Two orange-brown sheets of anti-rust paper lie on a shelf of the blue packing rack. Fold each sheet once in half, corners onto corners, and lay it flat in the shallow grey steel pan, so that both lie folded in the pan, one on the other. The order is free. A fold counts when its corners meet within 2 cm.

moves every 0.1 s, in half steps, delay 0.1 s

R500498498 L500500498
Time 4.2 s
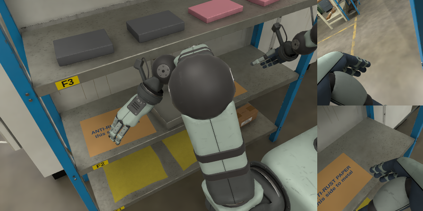C544 R586636445428565526561540568080t513490603i518589604m503590605r489590602e663581402 L472626364476595522568500574081t513510603i518411604m503411605r489410602e513556317

R500494498 L500494498
R500480498e498482500 L500482498e500482502
R500464498e498464502 L500464498e498464502
R500452498e498456500 L500452498e500456502
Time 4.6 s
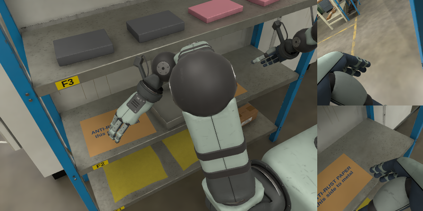C544 R586631445428565526561540568080t513490603i518589604m503590605r489590602e663577402 L472620364476595522568500574081t513510603i518411604m503411605r489410602e513552317

R500448498e500456498 L500448498e504458500
R500450498e500458498 L500452498e504458500
R500458498e498460502 L500460498e500460502
R500460498e498460502 L500460498e498460502
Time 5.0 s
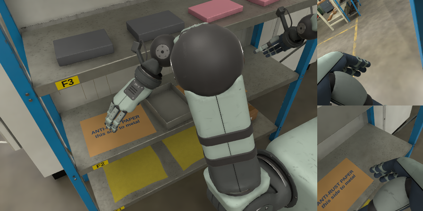C544 R586622445428565526561540568080t513490603i518589604m503590605r489590602e663568402 L472612364476595522567500574081t513510603i518411604m503411605r489410602e514543317

R500462498e498460502 L500462498e498460502
R500474498e498466506 L500474498e494464504
hold
hold
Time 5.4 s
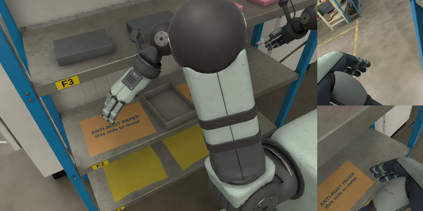C544 R586617445428565526561540568080t513490603i518589604m503590605r489590602e663561403 L472606364476595522568500574081t513510603i518411604m503411605r489410602e513536317

R500498498
hold
hold
Ri500501500
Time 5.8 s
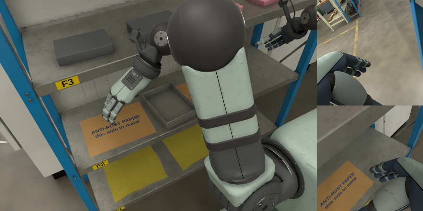C544 R586616445428565526561540568080t513490603i518589604m503590605r489590602e663561402 L472606364476595522568500574081t513510603i518411604m503411605r489410602e513536317

Rt500496499i500505498m500502499r500501500 L500498498
Rt499489494i500512493m500509495r500506497
Rt499484490i500515490m500516490r500513492
Rt499484488i500515489m500516489r500514490
Rt499489491i500511490r500514489
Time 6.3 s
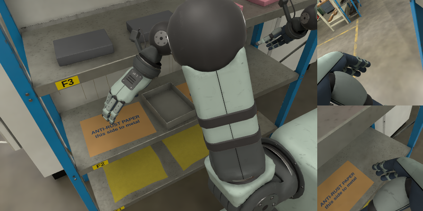C544 R586616445428565526561540568080t512477596i518601598m503601598r489599597e663561402 L472606364476595522568500574081t513510603i518411604m503411605r489410602e513536317

Rm500507494r500510492
Rt501498498
Rt501499499
Rt502500499 Li500499500
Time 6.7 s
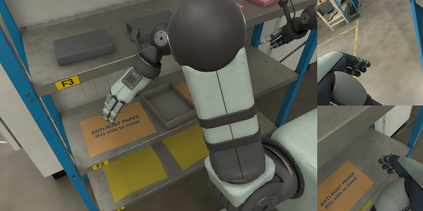C544 R586616445428565526561540568080t512469590i518610590m503611591r489611588e663561402 L472606364476595522568500574081t513510603i518411604m503411605r489410602e513536317

Lt500504499i500495498m500498499r500499500
Lt499511494i500489494m500491495r500495497
Lt500517490i500483490m500486492r500488493
Lt500516489i500484488m500485490r500486490
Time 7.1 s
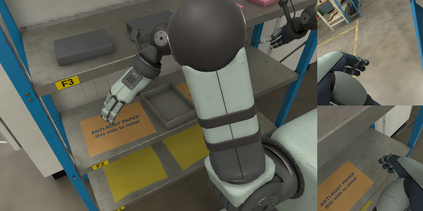C544 R586616445428565526561540568080t513469589i518610590m503611591r489611588e663561402 L472606364476595522568500574081t512520598i518402600m503403601r489405599e513536317

Lt500511491i500488491r500485489
Lt501506494i500494493m500492493
Lt500502497r500494495
hold
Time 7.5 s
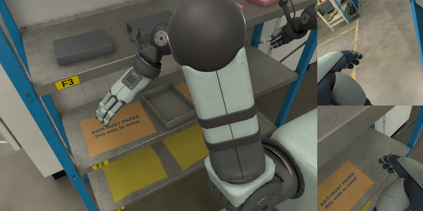C544 R586616445428565526561540568080t513469589i518610590m503611591r489611588e663561402 L472606364476595522568500574081t513531589i518391590m503390591r489390588e513536317

R496502496498496500500 L502504500498504498500t500498502i500505504m500503503r500503503
R480512490494484500500 L510522510494514490500t500496504i500505504m500505504r500505504e500500506
R466522484490472500500 L518538518490524482500t500496504i500505504m500505504r500505504e504500510
R460528483488466500500 L520542520488528480500t500496503i500503502m500504503r500504503e502500512
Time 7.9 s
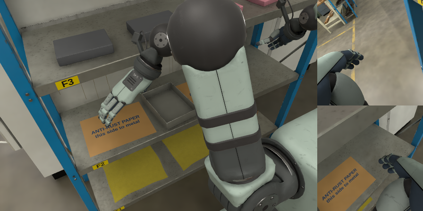C544 R582619443426566515553543573080t513469589i518610590m503611591r489611588e663563404 L474611366485597520574498567081t512528592i518395594m503394595r489394591e514536318

R460528481488464500500 L520540520490528480500i500502502e492504512
R458528481490464500500 L522540520490530480500t500498501e482508512
R460526481492464502500 L522540520490530482500t500501500
R460528481494464502500 L522540520492530482500t500496502i500505502m500503501
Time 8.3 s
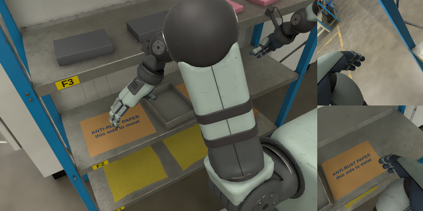C544 R573626439426566489532550581080t513469589i518610590m503611591r489611588e662568408 L479620370503599513586491550081t513525594i518397596m503397597r489396593e511538321

R462528484496464504500 L524540522492530480500t500501500i500501500m500501500
R464528484498464504500 L526538520494532480500t500499500i500501500
R466530486502466506500 L526538520494532482500t500496502i500502501m500501500
R468530486506466508500 L526538520494532482500t500490505i500506503m500503501
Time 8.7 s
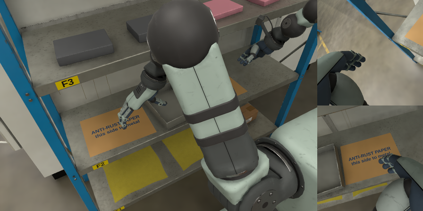C544 R565632435429564469508551585080t513469589i518610590m503611591r489611588e660572412 L485629375519598505594480529081t513524595i518400597m503398597r489396593e506540324

R472528488508466508500 L526538522496530482500t500488506i500507503m500504502
R474526490510468510500 L528538522498532482500t500492504i500504502
R476524494512470512500 L530536522498532482500t500508496i500493497m500496499
R478522496514470514500 L532536522498532482500
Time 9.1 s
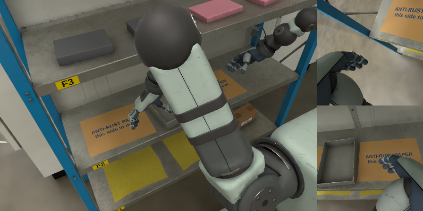C544 R559638433434561456483545588080t513469589i518610590m503611591r489611588e659578416 L492637380533594496594467507081t513515600i518404599m503401598r489396593e501544328

R478520498514470516500 L532536522500532484500
R480520500514470516500 L534534522502532484500
R482518500514472518500 L536530522504532484500
R482520502514472520500 L538530522506532482500
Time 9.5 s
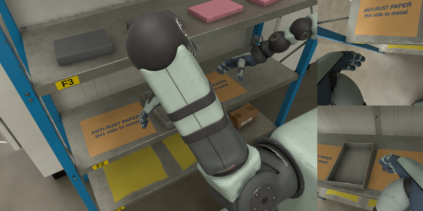C544 R554644433438558447456530585080t513469589i518610590m503611591r489611588e659585419 L501645386543589487587455481081t513524595i518398596m503397597r489396593e497547332

R486522506516474518500 L538528522506530484500
R490528508518474518500 L540526523508532484500
R496530512518478520500 L542524521510532484500
R502532518522482520500 L542520519512530484500
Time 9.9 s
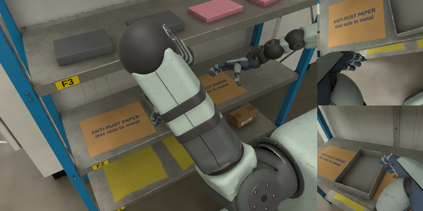C544 R552649435440557443440515578080t513469589i518610590m503611591r489611588e659592421 L508650390549585482576448461081t513524595i518397596m503397597r489396593e493552335

R506532520528488520500 L542518519512528482500
R508530522530492518500 L544516519514528482500
R510530522532494516500 L542516519516528482500
R514530522534496514500 L540514519516528482500
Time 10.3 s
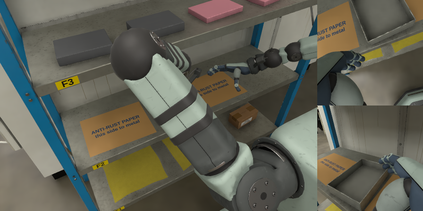C544 R554656440436560451433489574080t513469589i518610590m503611591r489611588e659599422 L518654395556580479558444441081t513524595i518397596m503397597r489396593e489556337

R516532522534496514500 L540514519516528482500
R520532522534498512500e506536500 L540512517518528482500
R522534520534498508500e508534498 L538512514520526482500
R526532516536500502500 L534510512520524484500
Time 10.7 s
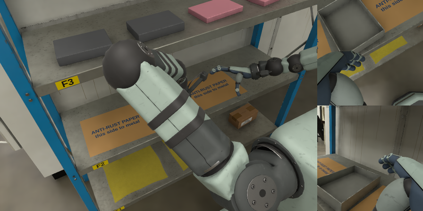C544 R558664446432565466433465566080t513469589i518610590m503611591r489611588e661606421 L527657399561575477536447423081t513524595i518397596m503397597r489396593e484562339

R532530516536502500500 L534510512520526482500
R536526516536504498500 L530510512522524482500
R538524518536506498500 L526508508522522484500
R540522517534506498500 L518506504526520486500
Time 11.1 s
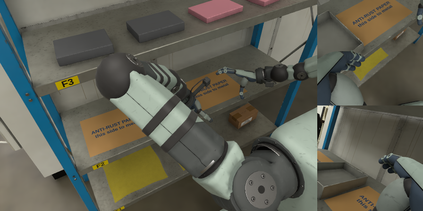C544 R566671451432573489435447554080t513469589i518610590m503611591r489611588e664609420 L534659402567571477513459410081t513524595i518397596m503397597r489396593e479570340

R542522517536508498500 L510504504528518486500
R540520517536508498500 L498502506532512488500
R542524517536508496500 L490502510534506492500
R542530519536506496500 L486500514536502494500
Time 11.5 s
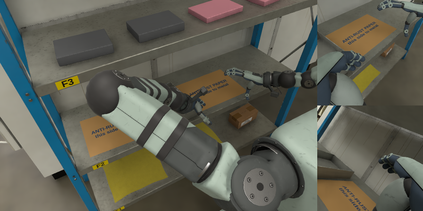C544 R574676455434574510436437544080t513469589i518610590m503611591r489611588e668612417 L534660404570570487503479402081t513524595i518397596m503397597r489396593e473577336

R538538518534504496500 L484498516536500496500
R532558518530498494500 L480500518536498496500
R520572514522490494500 L478500520536496498500
R500576510512484494500 L476500522536496502500
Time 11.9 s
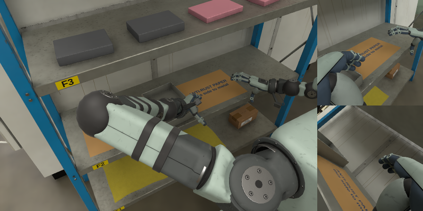C544 R581688460436572525433431528080t513469589i518610590m503611591r489611588e664621418 L530660409571570507504506400081t513524595i518397596m503397597r489396593e468586332

R484576506502482492500 L476500522536494504500
R476576506496480492500 L472500524536494508500
R476564506496482492500 L466500524532492512500
R486534502498490496500 L462500518526490520500
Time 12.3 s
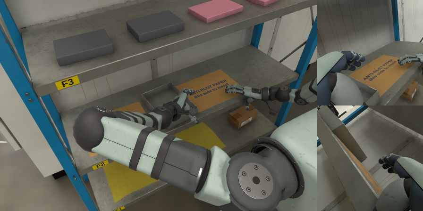C544 R577705461437576514426435517080t513469589i518610590m503611591r489611588e651633420 L522660416564570531508534406081t513524595i518397596m503397597r489396593e465593330

L454502509522486526500
R502498498 L442504499518484528500
L434510491516482528500
L426512487516482528500
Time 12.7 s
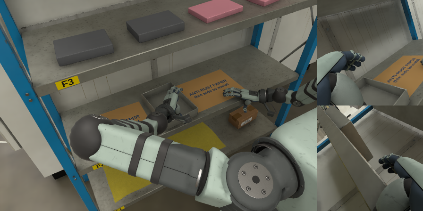C544 R577705461437576514426435517080t513469589i518610590m503611591r489611588e650635420 L510661416546576546510547412081t513524595i518397596m503397597r489396593e463595325

L424514481514482526500
L422514477514480526500
L422514475514478528500e490526462
L422516475512478528500e490526462
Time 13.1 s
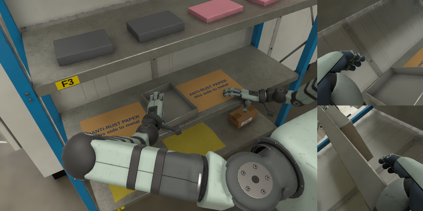C544 R577705461437576514426435517080t513469589i518610590m503611591r489611588e650635420 L493665412522578559512558419081t513524595i518397596m503397597r489396593e461599317

L420516475510476526500
L422514473510476524500
L434512475510478522500
L462508486506488514500
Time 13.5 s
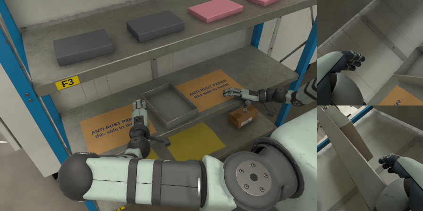C544 R577705461437576514426435517080t513469589i518610590m503611591r489611588e650635420 L475668407497575566513566426081t513524595i518397596m503397597r489396593e460604311

hold
hold
L502498498
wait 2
L502498498
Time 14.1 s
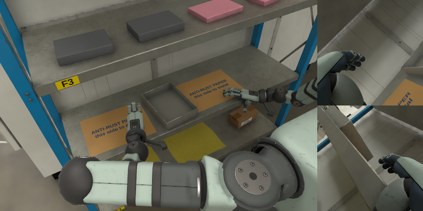C544 R577705461437576514426435517080t513469589i518610590m503611591r489611588e650635420 L474668407495575566513566426081t513524595i518397596m503397597r489396593e460605310

R502498498 L502496498
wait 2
R500498498
R500502498
R500506498
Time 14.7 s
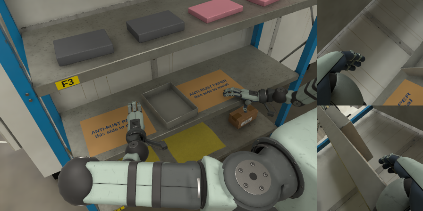C544 R577705461437576514426435517080t513469589i518610590m503611591r489611588e650635420 L474668406495575566513566426081t513524595i518397596m503397597r489396593e460604310

R500508498
R500510500
R500510500
R500510498
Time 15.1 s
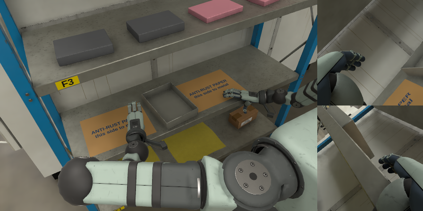C544 R577707461437576514426435517080t513469589i518610590m503611591r489611588e649637419 L474668406495575566513566426081t513524595i518397596m503397597r489396593e460604310

R500510498
R502510498
R502510500
R500498498
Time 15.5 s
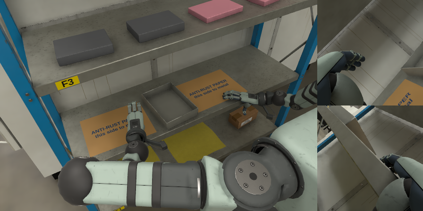C544 R577709461437576514426435517080t513469589i518611589m503612590r489611588e648640418 L474668406495575566513566426081t513524595i518397596m503397597r489396593e460604310

hold
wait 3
Rm500499501
hold
R502500500500500498500
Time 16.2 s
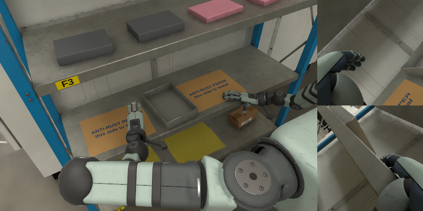C544 R577709461437576514426435517080t513469589i518610589m503611591r489611588e648639418 L474668406495575566513566426081t513524595i518397596m503397597r489396593e460604310

R502500498500502498500
R508502484500512498500
R516502472500524500500
R514500466500528500500m500498501
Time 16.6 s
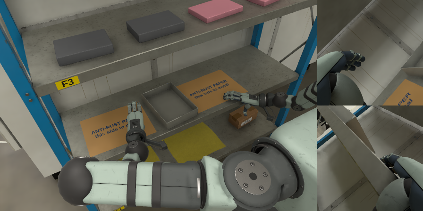C544 R578710458439577520427436523080t513469589i518611589m503612590r489611588e652636419 L474668406495575566513566426081t513524595i518397596m503397597r489396593e460604310

R506500466500528500500
R500502468500530500500i500499501m500497501
R496502468500530500500
R490502470500530500500
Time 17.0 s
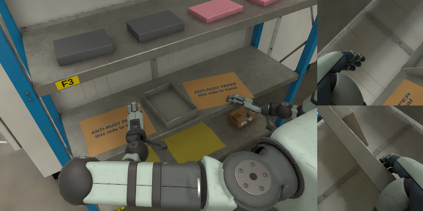C544 R579710451446576535435436540080t513469589i518611589m503612590r489611588e656636417 L474668406495575566513566426081t513524595i518397596m503397597r489396593e460604310

R486502470500530500500m501497502
R484502470500530500500i500498501
R482502472498530500500
R476502474498530498500m501496502
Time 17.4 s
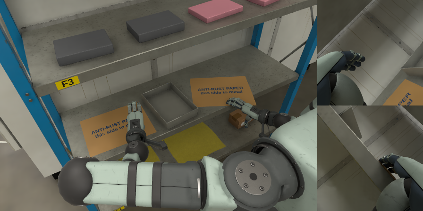C544 R576710446453576544445435553080t513469589i517611589m503612590r489611588e653641416 L474668406495575566513566426081t513524595i518397596m503397597r489396593e460604310

R472502474500528498500
R472502474500528500500
R472502476500530500500i501498502
R466502478500530500500m501496503
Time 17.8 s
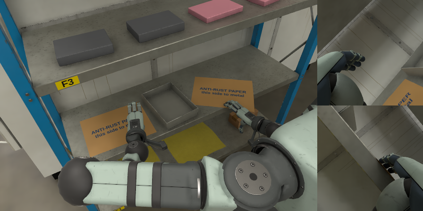C544 R571710441464576553457436563080t513469589i518611589m503611590r489611588e645650413 L474668406495575566513566426081t513524595i518397596m503397597r489396593e460604310

R464502478500528498500
R478502486500518498500
hold
R500502500500502500500i500497502
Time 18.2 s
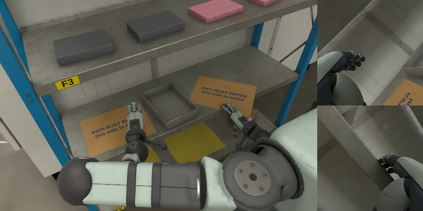C544 R566710438472577558466436568080t513469589i518611589m504612590r489611588e639659406 L474668406495575566513566426081t513524595i518397596m503397597r489396593e460604310

Rm500495502
R500502500
R500500500m500495502e506502496
R500490500m500495503e512502496
